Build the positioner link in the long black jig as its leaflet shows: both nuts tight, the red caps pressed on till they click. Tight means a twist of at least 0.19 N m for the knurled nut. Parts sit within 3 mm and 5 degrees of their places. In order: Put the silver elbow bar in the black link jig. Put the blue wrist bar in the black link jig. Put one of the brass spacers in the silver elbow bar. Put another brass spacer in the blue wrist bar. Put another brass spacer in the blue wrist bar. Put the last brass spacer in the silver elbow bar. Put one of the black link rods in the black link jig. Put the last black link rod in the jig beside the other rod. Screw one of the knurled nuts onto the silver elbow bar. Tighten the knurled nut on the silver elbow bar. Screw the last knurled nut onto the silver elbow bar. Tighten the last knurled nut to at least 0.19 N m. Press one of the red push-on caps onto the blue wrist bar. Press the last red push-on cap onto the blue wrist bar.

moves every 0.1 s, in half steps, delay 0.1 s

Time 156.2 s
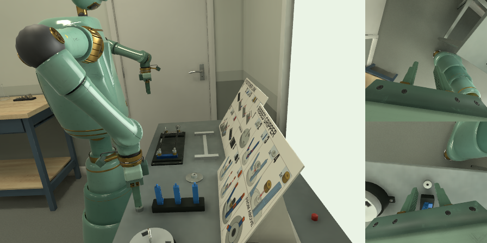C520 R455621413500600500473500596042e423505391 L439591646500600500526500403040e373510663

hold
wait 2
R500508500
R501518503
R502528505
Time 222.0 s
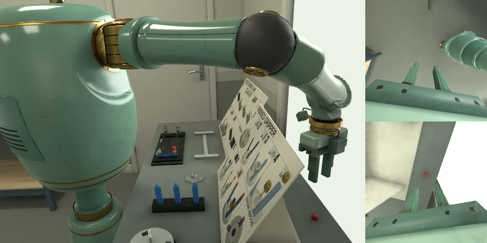C520 R579600392500600500591500542036e529510351 L370590550500600500533500405036e309510520

R500568500
R501566498
R500562500
R500546500
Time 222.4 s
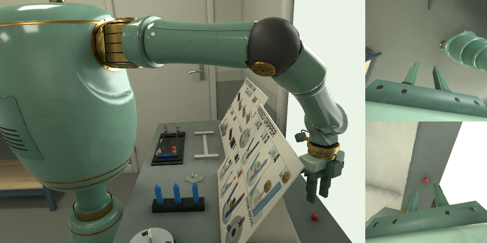C520 R579615392500600500591500542036e534512359 L370590550500600500533500405036e309510520

R498528499
R498514499
hold
hold
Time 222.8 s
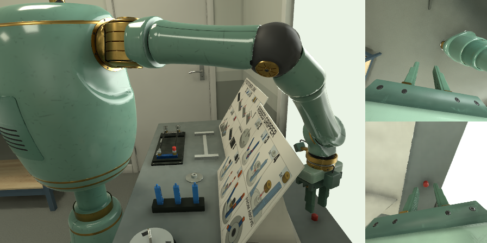C520 R579621392500600500591500542036e537513364 L370590550500600500533500405036e309510520

hold
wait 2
R501506498
R499516497
R499526497500498500500
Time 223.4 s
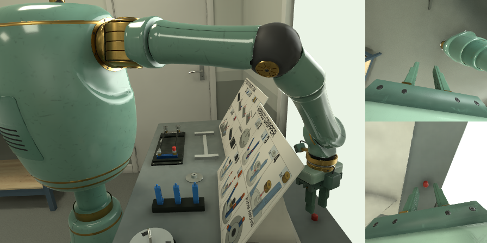C520 R579622392500600500591500542036e537514365 L370590550500600500533500405036e309510520

R501532498e506516519
R501528498e503518514
R499518497
hold
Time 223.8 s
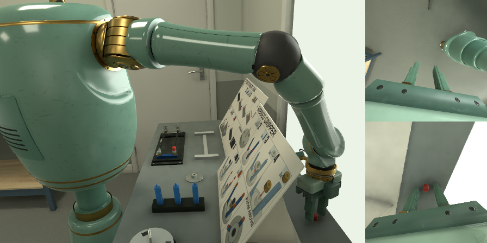C520 R579629391500600500590500543036e539517369 L370590550500600500533500405036e309510520

hold
R500500500
hold
R500500500500500500464
hold
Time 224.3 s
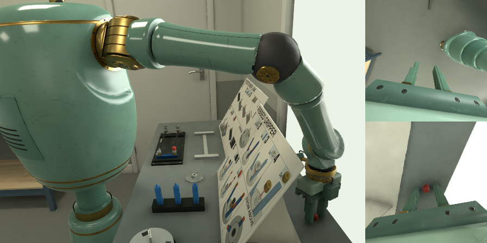C520 R579629391500600500591500542036e539517369 L370590550500600500533500405036e309510520

hold
hold
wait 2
R500492500
R500484500
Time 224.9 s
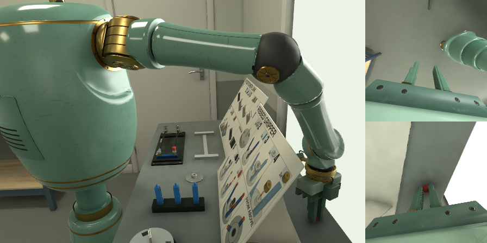C520 R579629391500600500591500542015e539517369 L370590550500600500533500405036e309510520

R499472502
R499462502
R499446502
R499434502
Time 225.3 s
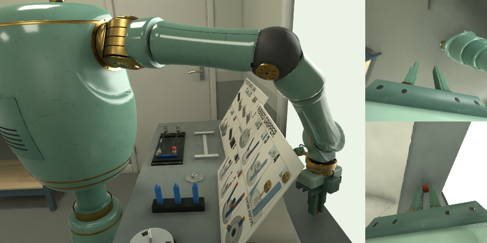C520 R579623392500600500590500543015e538515365 L370590550500600500533500405036e309510520

R498424499
R498418499
R498414499
R500412500
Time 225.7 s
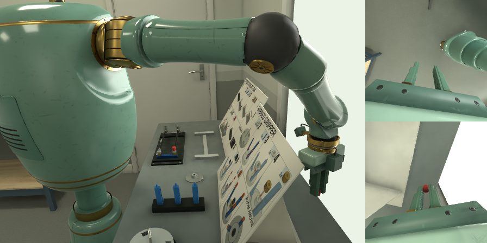C520 R579607392501600500590499543015e532509356 L370590550500600500533500405036e309510520

R500412500
R500412500499502502500e479492475
R500412500e482494480
R499412502e483490483
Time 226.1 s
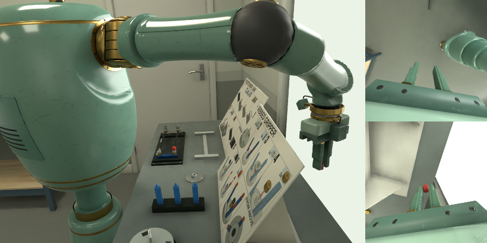C520 R579587392501600500591499542015e526506349 L370590550500600500533500405036e309510520

R497414501e486490486
R499414502
R499416502
R500422500
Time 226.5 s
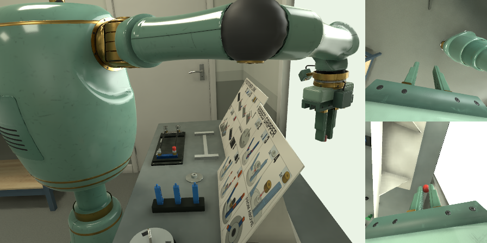C520 R579568392501600500591499542015e523504345 L370590550500600500533500405036e309510520

R500442500
R500464500
R499482502
hold
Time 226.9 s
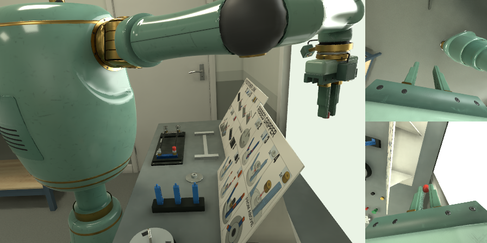C520 R579555392500600500591500542015e523502345 L370590550500600500533500405036e309510520

hold
hold
R488500510500498500500
R471502526500494500500
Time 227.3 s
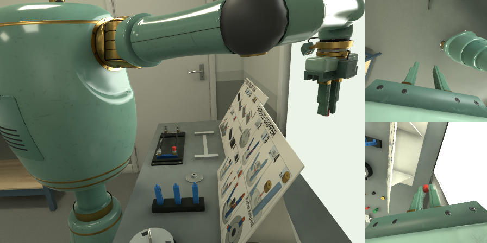C520 R578555392500600500591500542015e523502345 L370590550500600500533500405036e309510520

R449504549500492500500
R429506570502488501500e502510501
R415508584502486501500e511512511
R406512591501484503500e520510520
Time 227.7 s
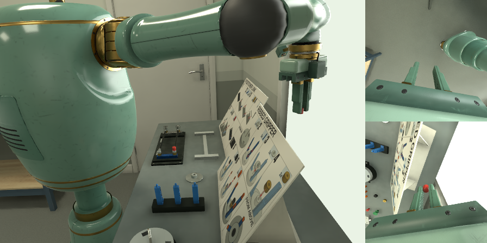C520 R566556404501600500587499549015e523502345 L370590550500600500533500405036e309510520

R404520592501478503500e529512530
R404528590501472503500
R404538590501468503500
R405548588502466501500
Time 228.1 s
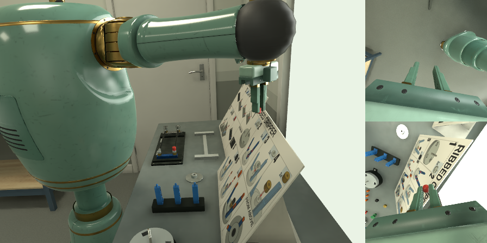C520 R545561424500600499577500564015e529505352 L370590550500600500533500405036e309510520

R408550587502464501500
R405550588502462501500
R406552586502460501500
R404552584499456502500
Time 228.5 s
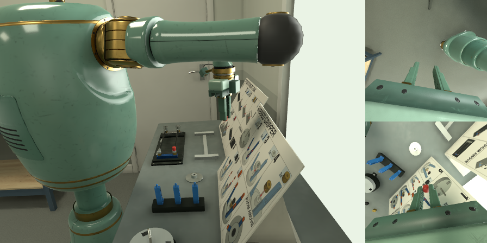C520 R525572443501600500557500583015e540510370 L370590550500600500533500405036e309510520

R401552582499452502500e526542636
R399554582502450501500
R400554580502452501500
R400554578502456501500
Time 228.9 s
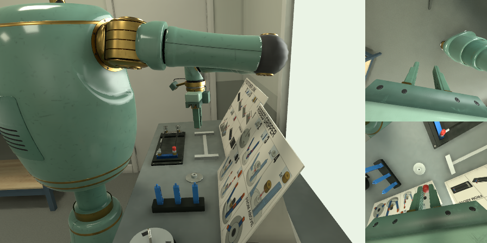C520 R504584460500600499524501597015e546519399 L370590550500600500533500405036e309510520

R400556578502464501500
R402556579502472501500
R402558579502480501500
R405558576502486501500
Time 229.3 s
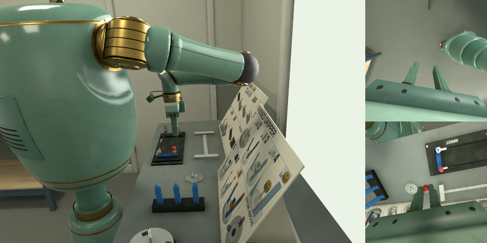C520 R482596477500600499499501600015e539530428 L370590550500600500533500405036e309510520

R421556562502490501500
R439552550504492501500
R463542531504494501500
R482528515
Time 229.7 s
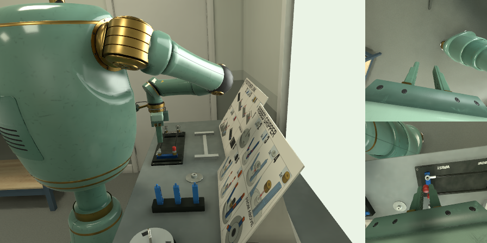C520 R467608490500600500492500600015e524540446 L370590551500600500533500405036e309510520

R494514504
R498504499500500500500
R500500500
hold
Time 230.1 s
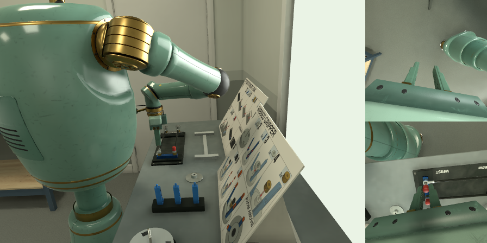C520 R465610491500600500491500600015e522542447 L370590550500600500533500405036e309510520

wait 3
R500502500
R498506499
R499510497
R499512497
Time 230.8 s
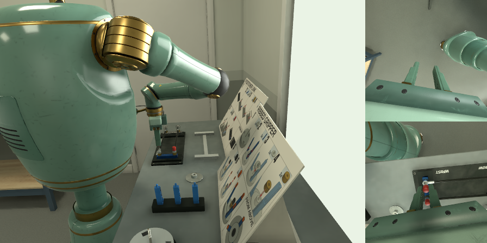C520 R465611491500600500491500600015e521543447 L370590550500600500533500405036e309510520

R499512497
R498510499
R500510500
R500510500
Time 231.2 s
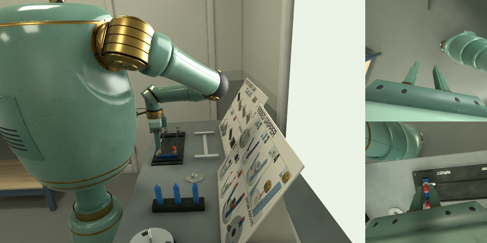C520 R465614491500600500491500600015e521544447 L370590550500600500533500405036e309510520

R500510500
R501510498
R501514498
R501518498
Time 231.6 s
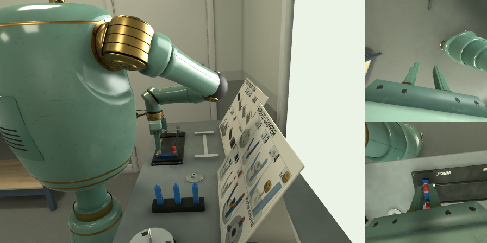C520 R465615491500600500491500600015e520545446 L370590550500600500533500405036e309510520

R501522498
R498514499
R498516499
R498518499
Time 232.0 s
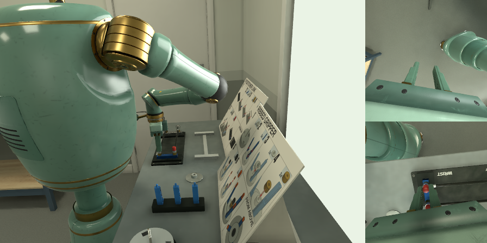C520 R465617491500600500491500600015e520546446 L370590550500600500533500405036e309510520

R498516499
R498510499e499498502
R498504499
hold
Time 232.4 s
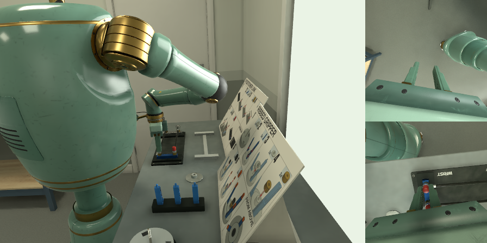C520 R465617491500600500491500600015e520545446 L370590550500600500533500405036e309510520

hold
R500500500
hold
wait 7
R500500500500500500521
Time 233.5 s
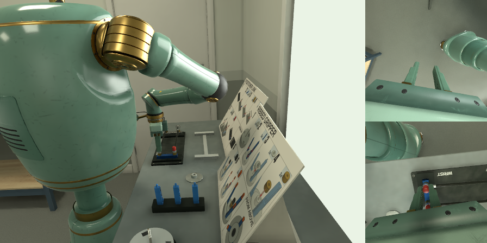C520 R465617491500600500491500600015e520545446 L370590550500600500533500405036e309510520

hold
hold
hold
R501494496
